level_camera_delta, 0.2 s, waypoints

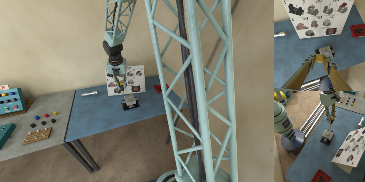R -124 479 680, 3 97 23, 100 -1 -9, 31. Base. Head -20 38. Camera 725, 0 61 79, 100 0 0

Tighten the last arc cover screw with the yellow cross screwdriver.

R501499501499473500469 B500500500
